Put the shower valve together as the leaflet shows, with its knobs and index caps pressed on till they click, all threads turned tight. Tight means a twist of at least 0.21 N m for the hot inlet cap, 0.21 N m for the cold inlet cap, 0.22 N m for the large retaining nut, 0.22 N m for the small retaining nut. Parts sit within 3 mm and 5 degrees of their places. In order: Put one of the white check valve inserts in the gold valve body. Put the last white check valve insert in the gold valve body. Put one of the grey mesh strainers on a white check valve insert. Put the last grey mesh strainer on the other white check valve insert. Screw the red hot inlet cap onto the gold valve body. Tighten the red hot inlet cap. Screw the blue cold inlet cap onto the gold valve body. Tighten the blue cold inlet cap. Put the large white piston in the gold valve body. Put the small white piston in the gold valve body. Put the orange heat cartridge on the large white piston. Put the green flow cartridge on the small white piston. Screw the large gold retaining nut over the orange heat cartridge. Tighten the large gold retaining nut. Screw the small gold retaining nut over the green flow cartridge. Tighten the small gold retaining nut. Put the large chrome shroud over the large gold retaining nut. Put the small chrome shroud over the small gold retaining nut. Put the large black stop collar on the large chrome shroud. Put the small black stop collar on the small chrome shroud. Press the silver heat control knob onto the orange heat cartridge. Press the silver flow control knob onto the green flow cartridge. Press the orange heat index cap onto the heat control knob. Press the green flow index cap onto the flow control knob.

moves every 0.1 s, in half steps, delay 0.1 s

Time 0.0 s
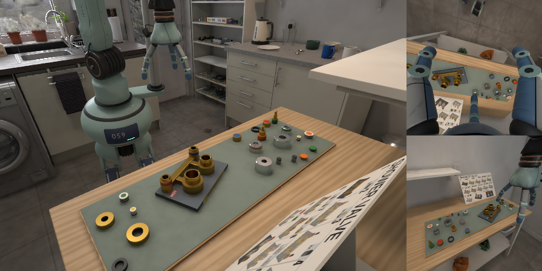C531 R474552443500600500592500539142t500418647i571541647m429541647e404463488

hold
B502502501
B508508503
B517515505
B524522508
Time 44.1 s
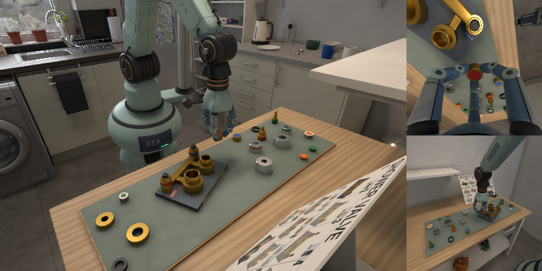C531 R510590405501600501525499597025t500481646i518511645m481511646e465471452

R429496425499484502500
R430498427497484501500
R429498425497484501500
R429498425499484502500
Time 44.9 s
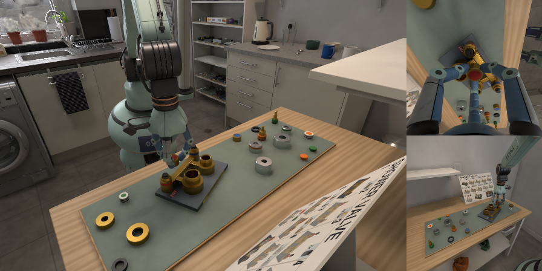C531 R479589373500600501502499600025t500481646i518511645m481511646e458475440

R483504480
R494502495
hold
hold
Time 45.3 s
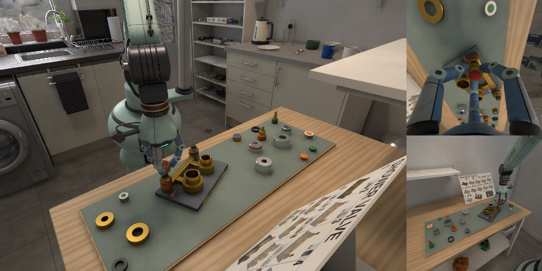C531 R476590369500600500499500600025t500481646i518511645m481511646e457476436

R501508498
R501514498
R501516498
R500516500
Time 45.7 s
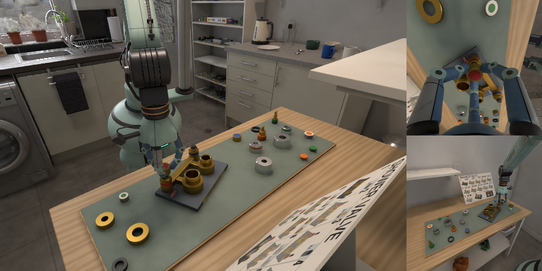C531 R476592369500600500499500600025t500481646i518511645m481511646e457477436

R500516500
R500514500
R500512500
R500508500
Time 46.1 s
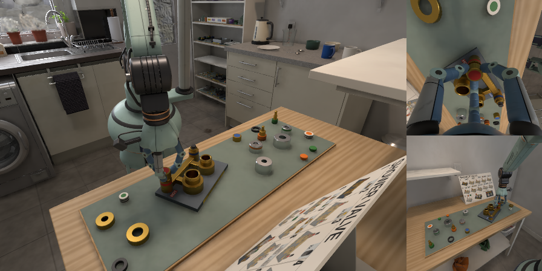C531 R476596369500600500500500600025t500481646i518511645m481511646e458478434

hold
hold
R499502502502546501500
R497502501502592501500
R497502501500608500500
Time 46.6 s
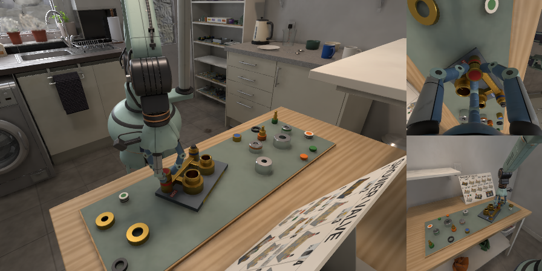C531 R476596369500600500513500599025t500481646i518510645m482511646e458478433

R497502501500610500500
R499502502502610501500
R499502502502610501500
R498502504500608500500
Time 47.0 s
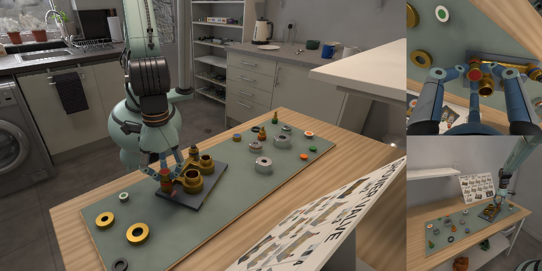C531 R476596369500600500582499557025t500481646i518510645m482511646e457478433

R498502504500608500500
R499502502502610501500
R499502502502610501500
R501502503500608500500
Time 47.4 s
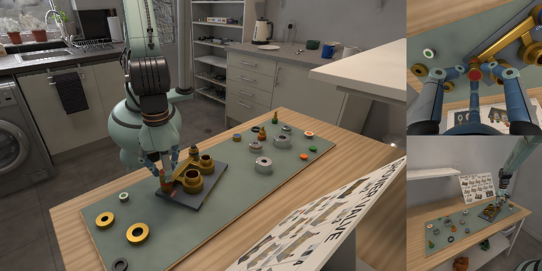C531 R475596369501600500598499478025t500481646i518511645m482511646e457478434

R501502503500610500500
R501502503501610498500
R501502503501608498500
R500502500500610500500
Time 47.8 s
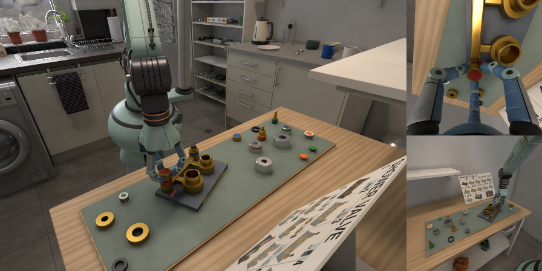C531 R476596369501600499550499413025t500481646i518511645m482511646e457478434

R500502500502608501500
R502502501500610500500
R500502500500610500500
R500502500500610500500
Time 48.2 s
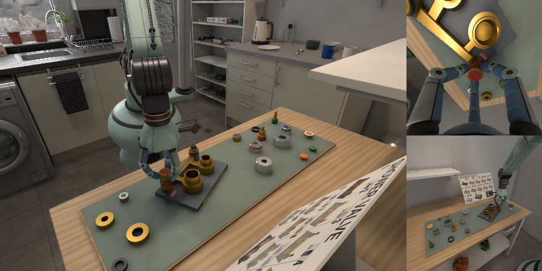C531 R476596369500600499470499405025t500481646i518510646m482511646e458478434

R500502500500610500500
R500502500500610500500
R500502500500610500500
R500502500500610500500
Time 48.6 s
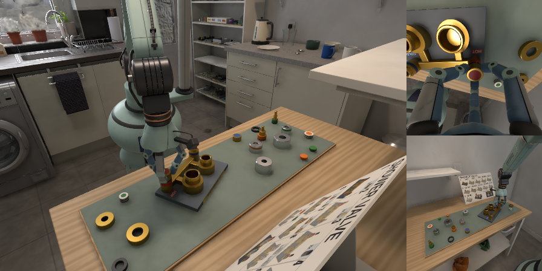C531 R476596369499600500409499458025t500481646i519510646m482511646e458478434

R498502499500610500500i477488486
R498502499499610502500
R498502499499610502500
R498502499500610500500
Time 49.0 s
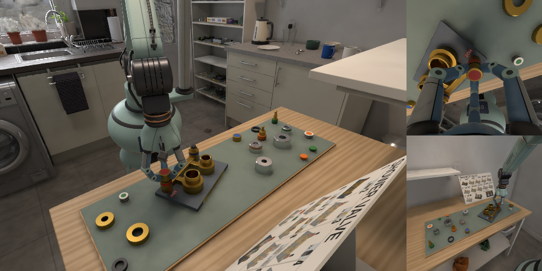C531 R476596369499600500408499539025t500481646i518510645m482511646e458478433

R498502499500604500500
R497502501500564500500
hold
hold
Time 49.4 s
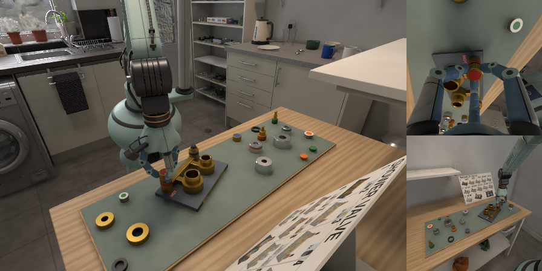C531 R476596369500600500454500589025t500481646i518510645m482511646e458478433

hold
Rt500509496i488494494m512492494
Rt500501500i499500500m501500500
Rt500498500i502501500m498501500
Rt500496500i504502500m497502500
Rt500494500i505503500m496503500
R500502500t500493500i505503501m495503500
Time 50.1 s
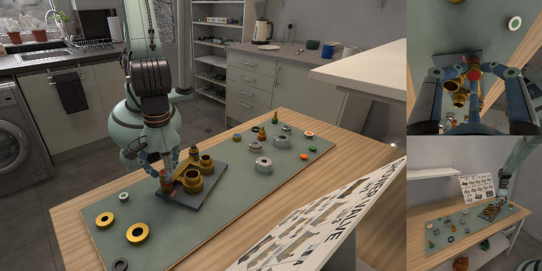C531 R476597369500600500455500589031t500477646i520512646m479512646e458478433

Rt500496500i503502501m497502500
hold
R500500500500474500500
R499500502500426500500
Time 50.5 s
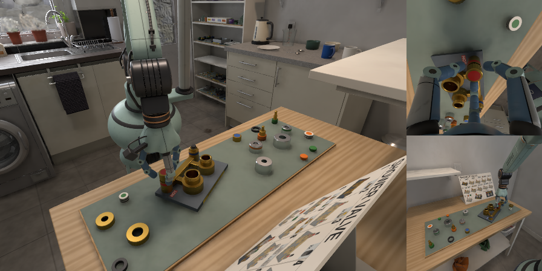C531 R476597369500600500453500588040t500472646i524514646m475514646e458479433

R499500502500394500500
R499500502498384499500
R500500500499384497500
R500498500500382500500
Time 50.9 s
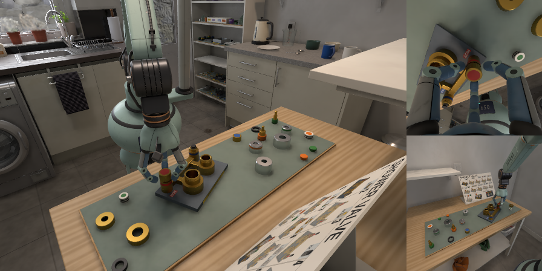C531 R476597369500600499404500529040t500472646i524514646m475514646e458478433

R500500500500382500500
R500500500500382500500
R500500500500384500500
R500500500500382500500
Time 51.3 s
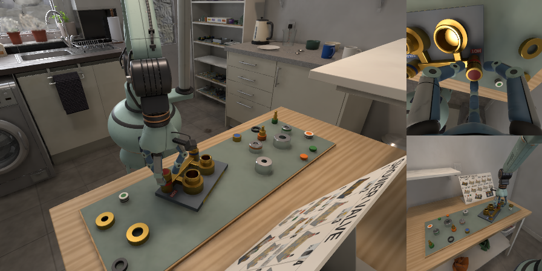C531 R476597369500600499418500443040t500472646i524514646m475514646e458478434

R500500500500382500500
R500500500500382500500
R500500500500382500500
R500500500500382500500
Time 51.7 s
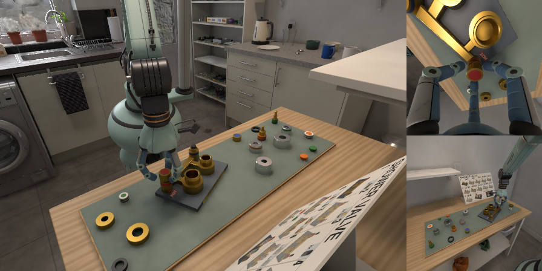C531 R476597369500600499493499400040t500472646i524514646m475514646e458478434

R500500500500382500500
R500500500502384501500
R500500500502382501500
R500500500500384500500
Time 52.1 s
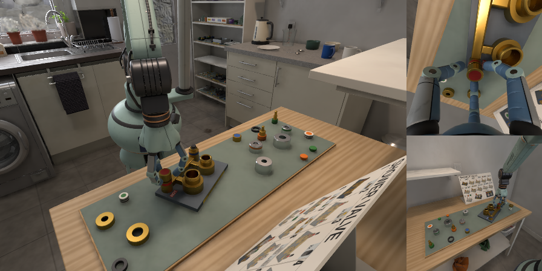C531 R476597369500600500574500432040t500472646i524514646m475514646e458478433

R500500500500382500500
R500500500500380500500
R500500500501382498500
R500500500501384498500
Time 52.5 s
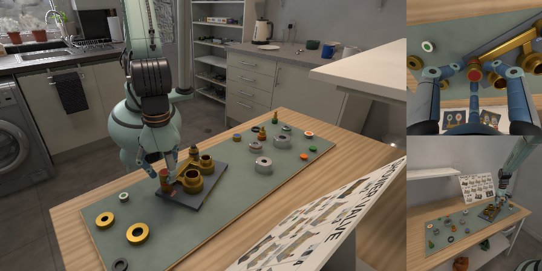C531 R476597369500600500599500515040t500472646i524514646m475514646e458478433

R500500500500382500500
R500500500498382499500
R500500500498382499500
R500500500500382500500
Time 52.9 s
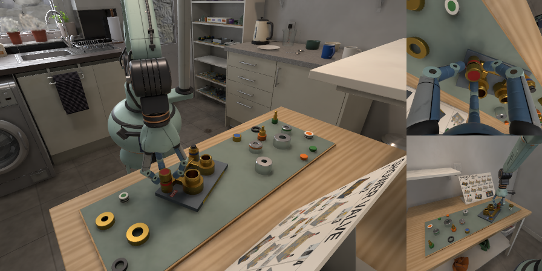C531 R476597369500600500550500587040t500472646i524514646m475514646e458478433

R500500500500408500500t500505500i496498500m503498500
R500500500500458500500
R500500500i496497500
Rt500505500i496497500m503498500
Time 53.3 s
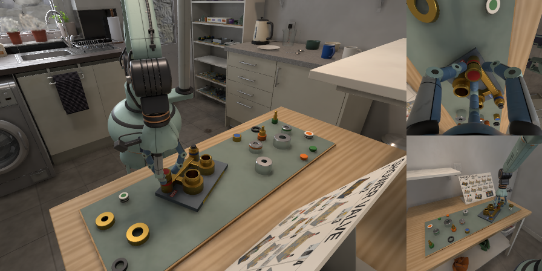C531 R476597369500600500500500600034t500476646i521513647m478513646e458478433

R500500500500500500500i496497500m503498500
Rt500499500i496498500m503498500
Rt500499500i499500500m503498501
Rt500504498i497498498m502499499
Rt500509497i492495496m507496497
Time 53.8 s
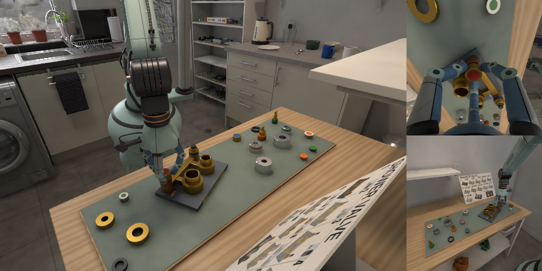C531 R476597369500600500500500600028t500477647i518510647m480511647e458478433

Rt500512496i487493494m511494494
R500500500500526500500t500509497i490495496m509495496
R500500500500574500500
R500500500500608500500
R500500500500618500500t500509497i489494495m509494496
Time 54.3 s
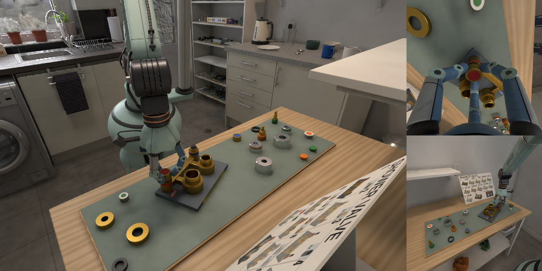C531 R476597369500600500535500594026t500479646i518510646m481511646e458478433

R500500500500618500500t500510496i487493494m511493495
R500500500500618500500t500511496i486493493m512492494
R500500500502618501500
R500500500502618501500i486492493
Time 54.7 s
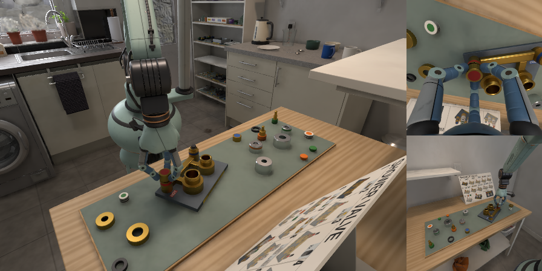C531 R476597369500600500595500530026t500479646i517510646m481511646e458478433

R500500500500616500500
R500500500500616500500
R500500500500618500500
R498500499500618500500
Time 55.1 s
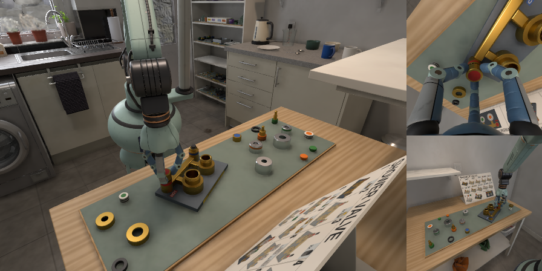C531 R476597369500600500584500445026t500480647i517510646m481512646e458478433

R498500499500618500500
R498500499502618501500
R498500499502620501500i486493493
R497500501500618500500
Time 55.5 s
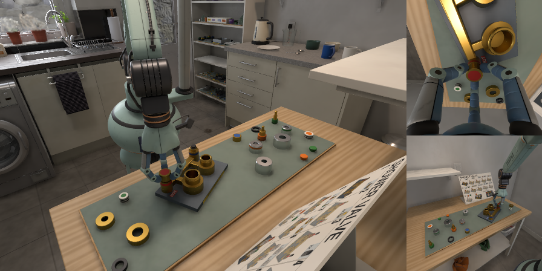C531 R476597369500600500509500400026t500480647i518510646m482512646e458478433

R497500501499616502500
R497500501500618500500
R497500501500620500500t500511495i485494493
R497500501500620500500
